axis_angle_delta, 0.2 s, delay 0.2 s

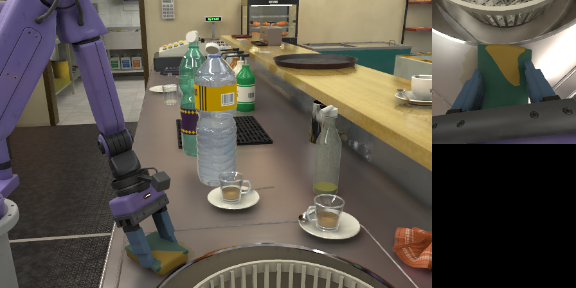R 332 -12 21, 31 -21 -93, -57 -82 0, 58. Camera 399 -668 448, 6 95 -32, 100 -7 -2

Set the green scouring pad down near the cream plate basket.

position: 0.5 2.3 -0.1; rotation: -0.29 0.85 -0.44 0.3; gripper: 5.7
